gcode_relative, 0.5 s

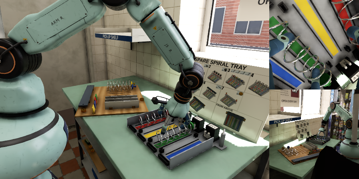R 466 -222 65, 3 36 -93, 92 35 16, 103, tips 0 -47 148, 60 35 146, -51 34 147. Base. Camera 8 -653 451, 52 78 -35, 83 -56 0

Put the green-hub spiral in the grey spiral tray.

G91 G1 X0.8 Y-0.1 Z-4.2 A0.0 B0.0 C0.0 S87.8
M100 (thumb) 0.0 -12.6 -0.7
M100 (middle) -7.3 7.4 -0.5
